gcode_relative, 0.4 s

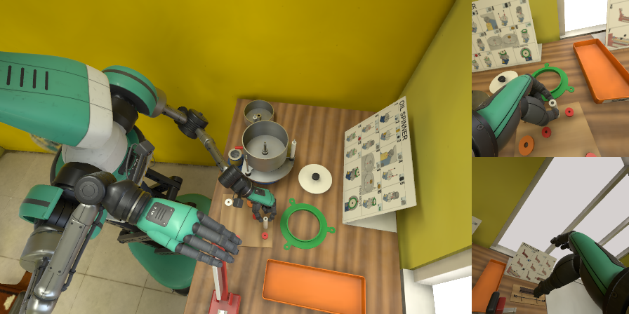R 452 -219 571, 49 -9 -87, 85 -15 50, 96, tips 15 -12 123, 21 106 124, 4 106 125, -13 107 122, -28 104 102. L 523 -10 96, 12 -41 -90, -96 -29 0, 7, tips 15 -31 124, 16 -62 126, 7 -43 74, -10 -41 66, -22 -40 59. Base. Camera 574 -343 1129, -18 47 -86, 97 22 -8

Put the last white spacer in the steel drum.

T2 G91 G1 X0.0 Y0.0 Z0.0 A0.0 B0.0 C0.0 S0.6
T2 M100 (thumb) 0.4 -4.6 -1.2
T2 M100 (index) 0.5 5.4 -1.4
